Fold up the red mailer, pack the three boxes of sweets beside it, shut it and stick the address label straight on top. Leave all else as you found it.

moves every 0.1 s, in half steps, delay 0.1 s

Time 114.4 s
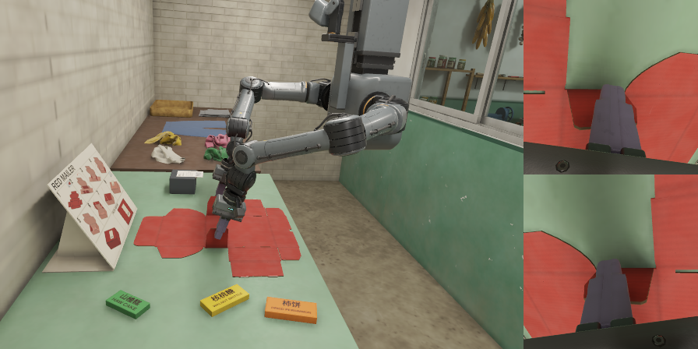C519 R464649588473596491595528511000e490548659 L473649517471596503405472488000e554553485

R507532445490498474500 L494532556515502475500
R507528448491498475500 L494532551513502478500
R505528455494498478500 L495528545510502481500
R505526466497500484500 L497526535507500483500
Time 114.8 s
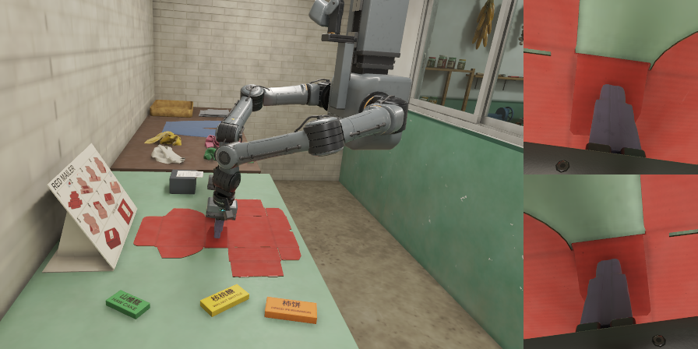C519 R466655576493598484599509511000e492556651 L471655529489598514401491489000e542557496

R503524476499500490500 L499524523503500489500
R502514487500500494500 L499514511
hold
R500504500
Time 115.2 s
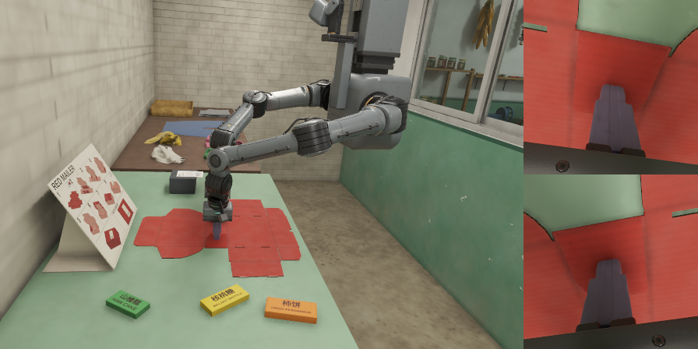C519 R466659570502598483599500512000e495560643 L471659534498598517401500489000e537560504

hold
hold
R497486521503500500500e492480515 L502486482497500500500e502482493
R496468541506500500500 L505468461496500498500
